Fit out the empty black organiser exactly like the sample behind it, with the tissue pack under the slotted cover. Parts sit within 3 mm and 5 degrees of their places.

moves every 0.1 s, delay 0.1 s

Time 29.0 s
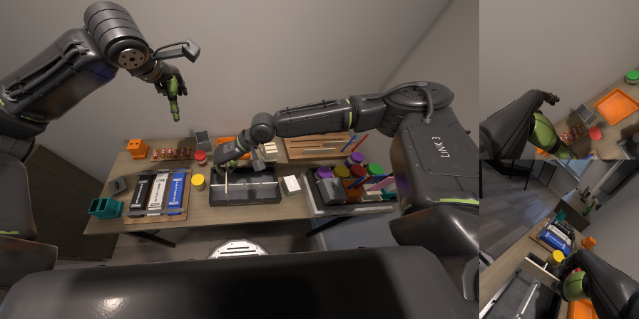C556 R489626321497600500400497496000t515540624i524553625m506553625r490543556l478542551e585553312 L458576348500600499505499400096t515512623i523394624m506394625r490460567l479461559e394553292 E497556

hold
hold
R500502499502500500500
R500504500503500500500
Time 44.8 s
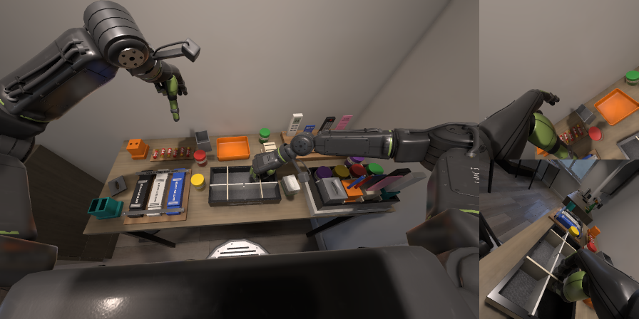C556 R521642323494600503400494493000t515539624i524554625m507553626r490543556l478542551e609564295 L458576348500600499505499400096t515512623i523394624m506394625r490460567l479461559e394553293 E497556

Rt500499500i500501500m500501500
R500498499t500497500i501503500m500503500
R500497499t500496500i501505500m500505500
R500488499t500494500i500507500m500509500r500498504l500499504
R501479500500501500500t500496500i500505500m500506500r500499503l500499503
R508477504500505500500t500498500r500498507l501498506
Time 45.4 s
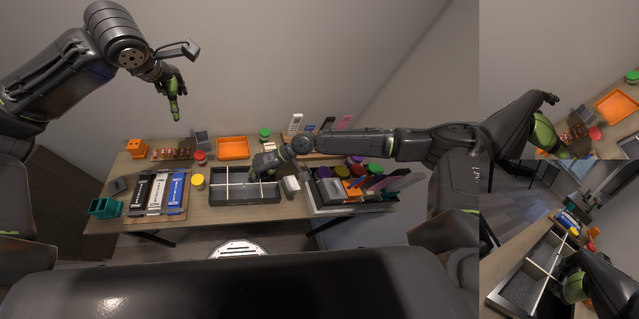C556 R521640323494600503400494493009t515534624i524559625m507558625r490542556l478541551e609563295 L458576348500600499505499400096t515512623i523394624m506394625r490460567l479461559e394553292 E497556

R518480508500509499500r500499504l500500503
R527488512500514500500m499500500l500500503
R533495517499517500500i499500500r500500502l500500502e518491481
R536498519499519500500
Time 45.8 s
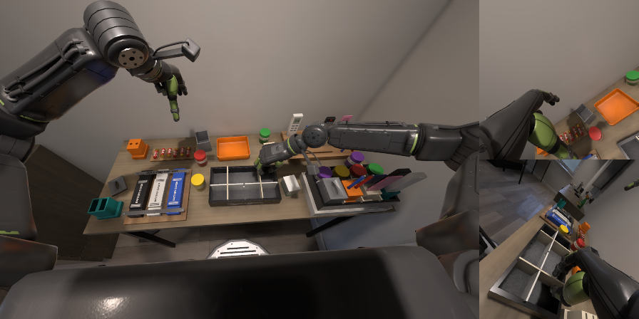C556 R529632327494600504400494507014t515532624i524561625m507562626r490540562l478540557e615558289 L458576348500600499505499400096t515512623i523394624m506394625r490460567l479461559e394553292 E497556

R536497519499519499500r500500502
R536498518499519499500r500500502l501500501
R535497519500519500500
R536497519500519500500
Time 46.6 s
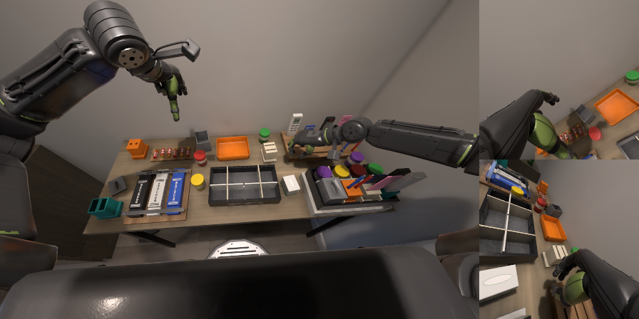C556 R561631345497600503421495561014t515532624i523561625m506562626r490540566l479539560e625554275 L458575348500600499505499400096t515512623i523394624m506394625r490460567l479461559e393553293 E497556

R536497518499519500500
R535497518499519500500
R535498519499519499500
R535497519500519499500
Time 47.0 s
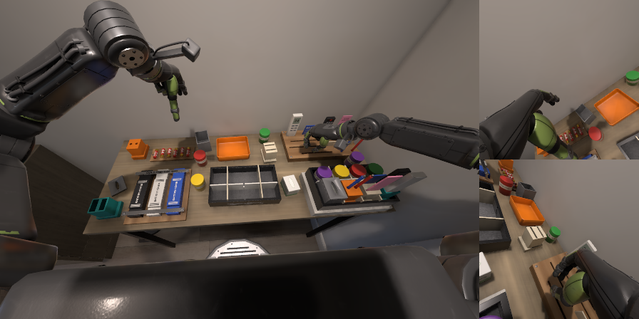C556 R578630353498600503442496581014t515532624i523561625m506562626r490540566l479539560e627553271 L458575348500600499505499400096t515512623i523394624m506394625r490460567l479461559e393553293 E497556

R535496519500519499500
R535497519500519499500
R535497519500519499500e497496508
R535498518499518499500
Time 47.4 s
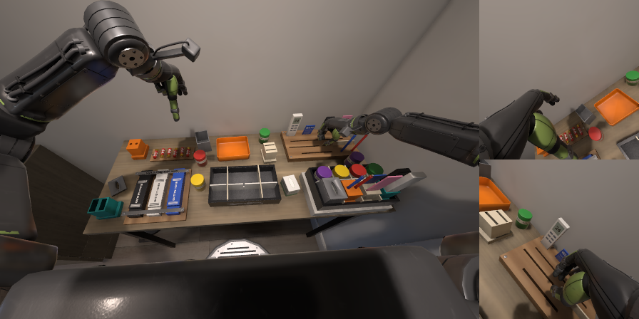C556 R594629362499600503468497595014t515532624i523561625m506562626r490540566l479539560e627553271 L458575348500600499505499400096t515512623i523394624m506394625r490460567l479461559e393553293 E497556

R532499517499517500500
R521509511500512500500
R510516505500506499500
R502511500
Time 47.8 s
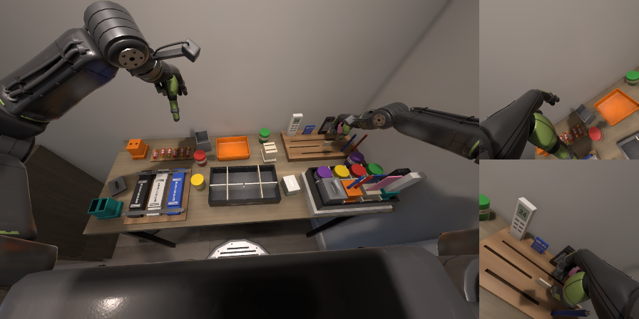C556 R607631369499600502491498600014t515532624i523561625m506562626r490540566l479539560e625553275 L458576348500600499505499400096t515512623i523394624m506394625r490460567l479461559e393553292 E497556

R499502499
hold
hold
hold
hold
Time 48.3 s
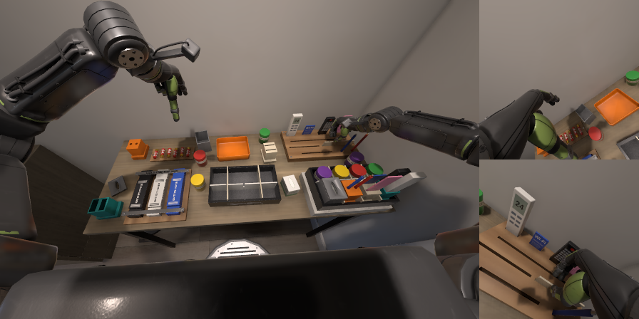C556 R608634369500600501493499600014t515532624i523561625m506562626r490540566l479539560e624554276 L458576348500600499505499400096t515512623i523394624m506394625r490460567l479461559e393553292 E497556

hold
R498498499
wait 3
R500508499
R501517499501501500500
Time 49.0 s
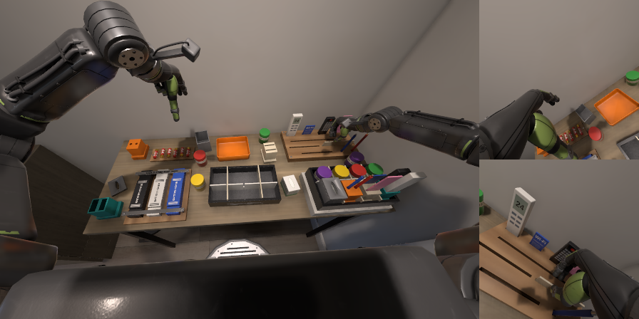C556 R608634369500600501493499600014t515532624i523561625m506562626r490540566l479539560e624554276 L458576348500600499505499400096t515512623i523394624m506394625r490460567l479461559e393553292 E497556

R500519498
R499516499
R499509499500500500500
hold
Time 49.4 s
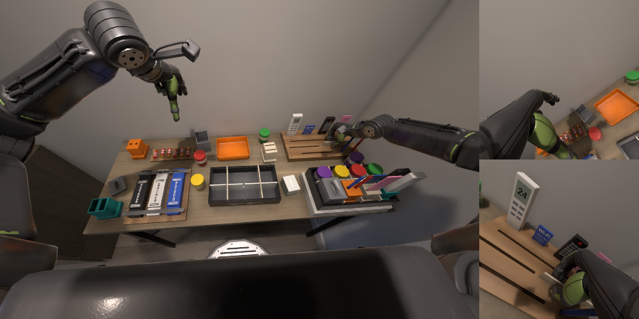C556 R608642369500600502494498600014t515532624i523561625m506562626r490540566l479539560e623557278 L458576348500600499505499400096t515512623i523394624m506394625r490460567l479461559e393553292 E497556

hold
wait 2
Rt500505500i500496500m500495500
hold
Rm500494499
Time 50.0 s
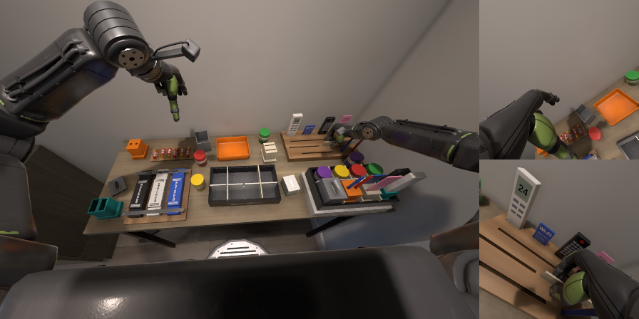C556 R608643369500600502494498600010t515534624i523560625m506559626r490540566l479539560e623558279 L458576348500600499505499400096t515512623i523394624m506394625r490460567l479461559e393553292 E497556

Rt500504500i500496500m500494499
Rt500504500i500496500m500495500
Rt500504500i500496500m500496500
Rt500499500i500496500m500501500
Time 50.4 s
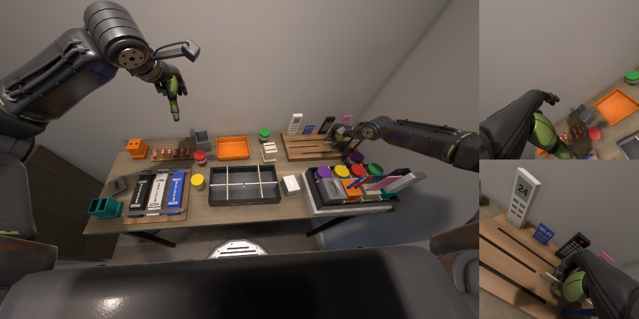C556 R608643369500600502494498600002t515538625i523555625m506554626r490540566l479539560e623558279 L458576348500600499505499400096t515512623i523394624m506394625r490460567l479461559e393553292 E497556

Rt500503499i500499500m500498499
Rt501511496i499497498m500494497r500500499l500501499
Rt502520493i498494497m499490496r500500497l501500497
Rt503523491i498491496m499489495
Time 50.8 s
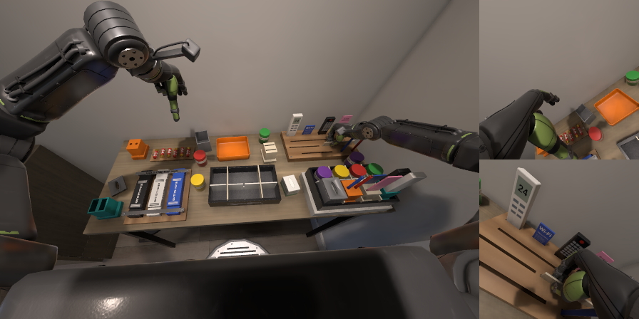C556 R608643369500600502494498600000t515539624i523554625m506554625r490540566l479539559e623558279 L458576348500600499505499400096t515512623i523394624m506394625r490460567l479461559e393553292 E497556

Rm499489494r500500497l501500497
R499494499i498490496r500500497l501500497
R499485499t502521491
R499477499r500500497l500500498
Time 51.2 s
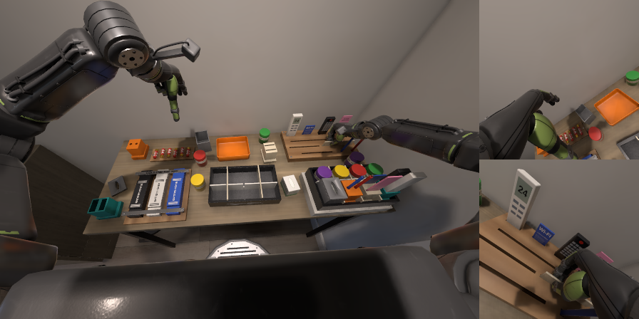C556 R608642369500600502494498600000t515540624i523554625m506553626r491540562l479539556e623557278 L458576348500600499505499400096t515512623i523394624m506394625r490460567l479461559e393553292 E497556

R499472498r499500497l500500498
R494469496500497500500e505488492
R486464491500494500500r500501498l500501498e507486490
R474469485500490500500
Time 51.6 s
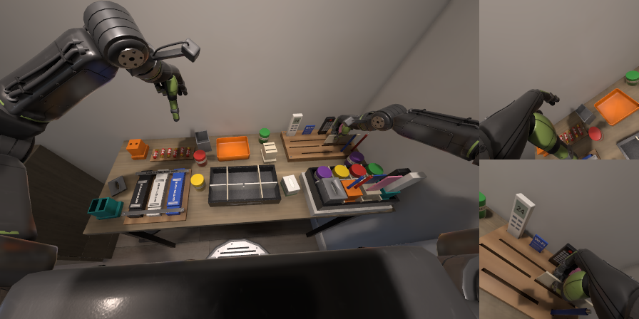C556 R607629368500600502491498600000t515540624i523554625m506553625r490540559l479539553e625554275 L458576348500600499505499400096t515512623i523394624m506394625r490460567l479461559e393553292 E497556

R463480478500484500500
R457491474500482500500r499501499l500501499
R455496473500481500500
R455499473500480501500
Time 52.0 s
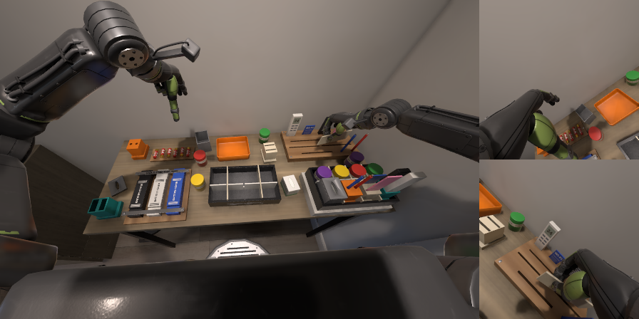C556 R590622359500600502468498595000t515540624i523554625m506553625r490541557l479541552e628551269 L458576348500600499505499400096t515512623i523394624m506394625r490460567l479461559e393553293 E497556

R455499473500481501500r500501499l500501499
R455499473501481501500e500499503
R455499473501481501500e498498507
R455498473500481500500e496499510
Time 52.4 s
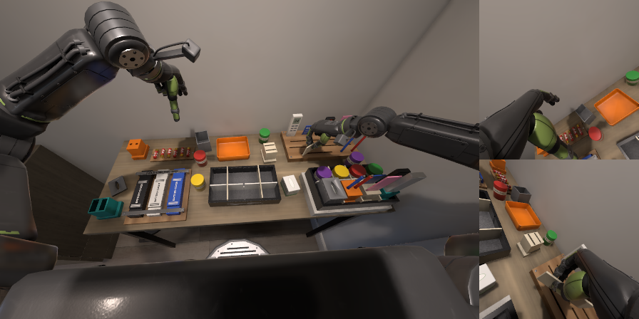C556 R571623348498600503441497581000t515540624i523554625m506553625r490542556l478542551e628552268 L458576348500600499505499400096t515512623i523394624m506394625r490460567l479461559e393553293 E497556

R455499473500481500500e495500513
R456499473500481501500e494500515
R455499473500481501500e491500517
R455499473500481500500e489500520
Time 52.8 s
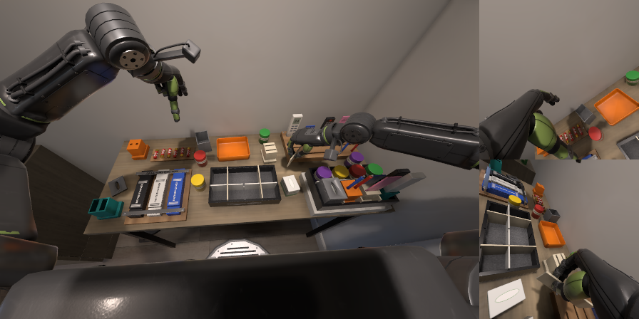C556 R551623336497600502421496561000t515540624i523554625m506553625r490542556l478542551e626551273 L458576348500600499505499400096t515512623i523394624m506394625r490460567l479461559e393553293 E497556

R456499473500481500500e486500523
R456498473500481500500e483499526
R456498473501481501500e479499528
R456499474501481501500
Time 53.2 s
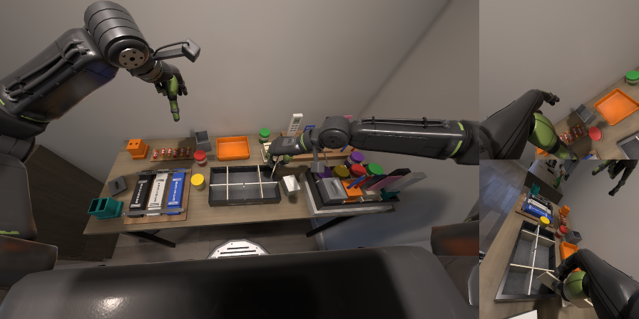C556 R531622325497600502406497535000t515540624i523554625m506553625r490542556l478542551e621551283 L458576348500600499505499400096t515512623i523394624m506394625r490460567l479461559e394553293 E497556

R456499473500481500500
R457500474500482500500
R460500476500483501500
R470505481500487501500
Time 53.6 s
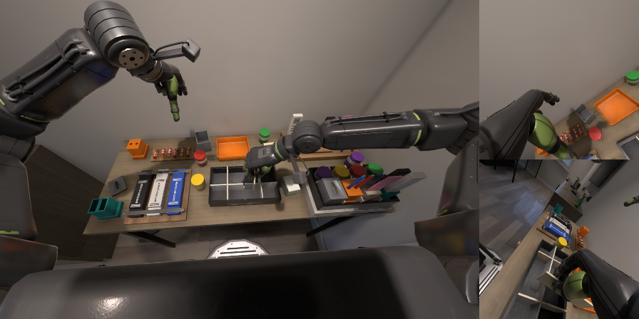C556 R512623314497600501400496507000t515540624i523554625m506553625r490542556l478542551e609551296 L458576348500600499505499400096t515512623i523394624m506394625r490460567l479461559e394553292 E497556

R484513489500493500500e483507513
R494513495501497500500e490505507
R500506498
R501500499500500501500
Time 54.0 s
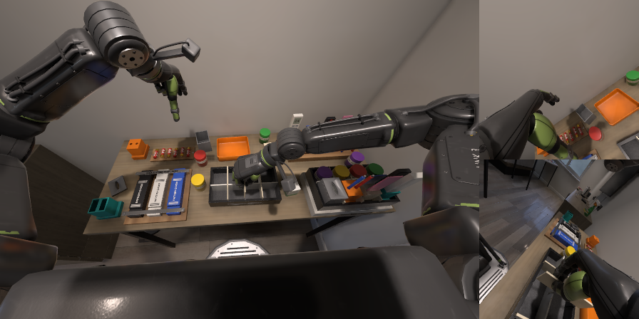C556 R506627310497600501400497497000t515540624i523554625m506553625r490542556l478542551e602553303 L458576348500600499505499400096t515512623i523394624m506394625r490460567l479461559e394553292 E497556

hold
hold
R500500500499499499500
R500500500498498499500
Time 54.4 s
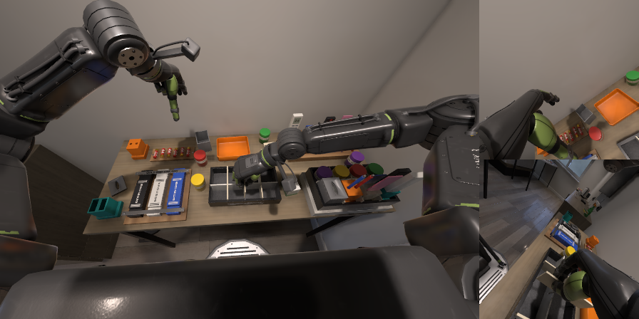C556 R506627310496600501400496497000t515540624i523554625m506553625r490542556l478542551e602554302 L458575348500600499505499400096t515512623i523394624m506394625r490460567l479461559e394553293 E497556

R500500500498498499500
R499500500498498498500
R499501500
R500502499
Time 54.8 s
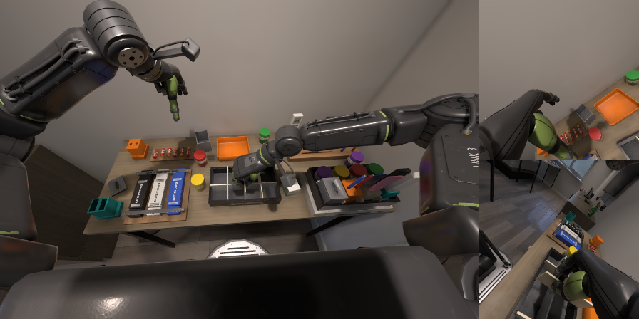C556 R505628311498600497400498494000t515540624i523554625m506553625r490542556l478542551e600554304 L458575348500600499505499400096t515512623i523394624m506394625r490460567l479461559e394553292 E497556

R501505498
R501507499
R500506499
R500505499
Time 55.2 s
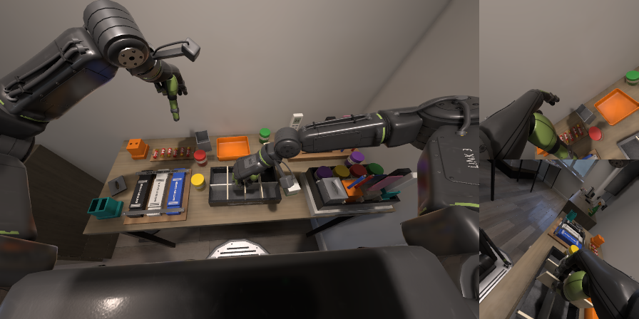C556 R506631311498600498400498494000t515540624i523554625m506553625r490542556l478542551e600555304 L458575348500600499505499400096t515512623i523394624m506394625r490460567l479461559e394553293 E497556

R500503500
R500502501
R500503499502500500500
R500503497504500500500t502520492m499489494r500501500
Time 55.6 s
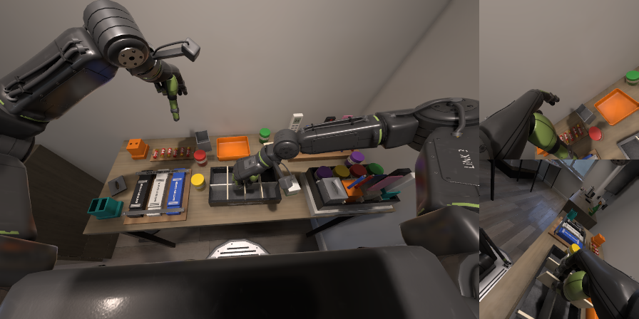C556 R506633311498600498400498494000t515540624i523554625m506553625r490542556l478542551e599556304 L458575348500600499505499400096t515512623i523394624m506394625r490460567l479461559e394553292 E497556

R500502497
hold
R500499498501500501500
hold
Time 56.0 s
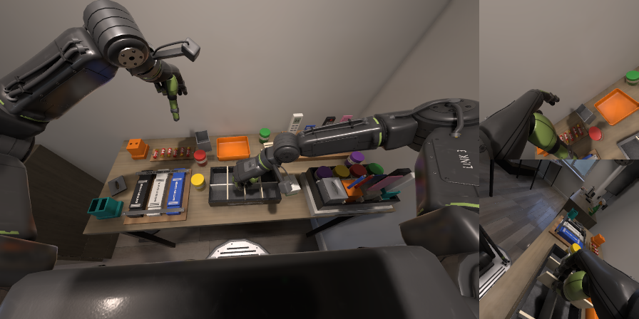C556 R506634310498600501400498494000t515540624i523554625m505553625r490543556l478542551e599557304 L458575348500600499505499400096t515512623i523394624m506394625r490460567l479461559e394553293 E497556

R500499499500500500500
hold
hold
hold
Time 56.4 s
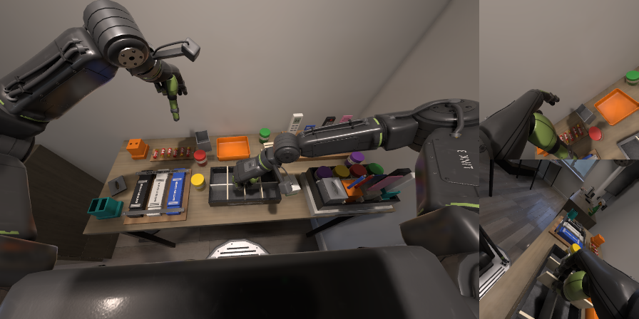C556 R506634310498600501400498494000t515540624i523554625m505553625r490543556l478542551e599557304 L458575348500600499505499400096t515512623i523394624m506394625r490460567l479461559e394553292 E497556

hold
R501499499
hold
hold
hold
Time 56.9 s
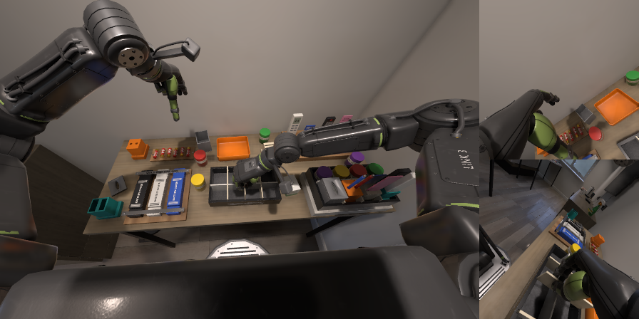C556 R506634310498600501400498493000t515540624i523554625m505553625r490543556l478542551e600557304 L458575348500600499505499400096t515512623i523394624m506394625r490460567l479461559e394553293 E497556

R501504498
R501509498501500501500e497503501
R501512498e497505501
R500512499
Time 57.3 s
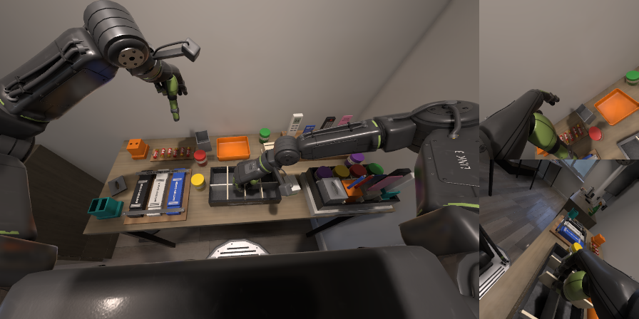C556 R506637310497600502400497493000t515540624i523554625m505553625r490543556l478542551e599558304 L458576348500600499505499400096t515512623i523394624m506394625r490460567l479461559e394553293 E497556

R500513499
R500513499
R500508499
hold
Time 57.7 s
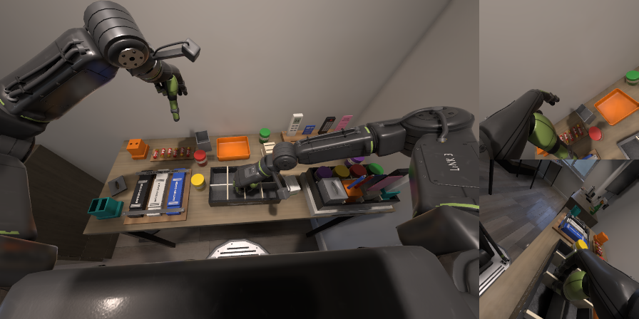C556 R506643310497600502400497493000t515540624i523554625m505553625r490543556l478542551e598561304 L458576348500600499505499400096t515512623i523394624m506394625r490460567l479461559e394553292 E497556

hold
Rt500515494i499493497m500492496
Rt500505498i500497499m500497498
Rt500499500i500501500m500501500
R500497499t500497500i500503500m500503500
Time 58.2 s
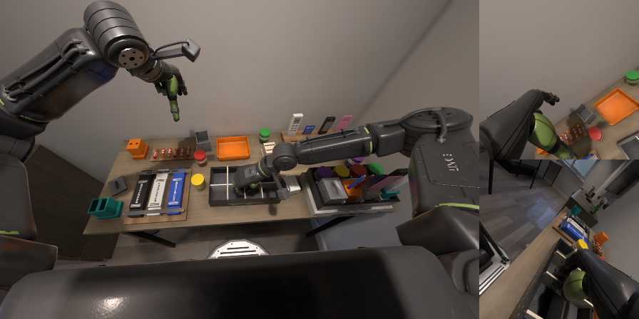C556 R506643310497600502400497493000t515539624i523554625m506554625r490543556l478542551e598562304 L458576348500600499505499400096t515512623i523394624m506394625r490460567l479461559e394553292 E497556

R500488499t500496500i500505500m499505500
R501479499t500483500i501515500m500518500r500498503l500499504
R502477504500504500500t500473500i500527500m500523500r500497504l500499503
R503480509500509500500t500473500i500524501m501525500r500498506l501498506
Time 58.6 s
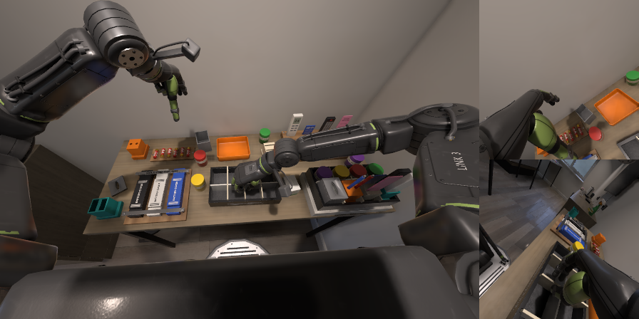C556 R506637311497600502400497494021t515529625i524564625m505565626r490542558l478541552e599559304 L458576348500600499505499400096t515512623i523394624m506394625r490460567l479461559e394553292 E497556

R505487514500513500500i500518500m501517500l500500503
R507494518500516500500i500508500r500500503l500500503
R508497520500518500500r500500502l500500502
R508497520500519500500r500500502
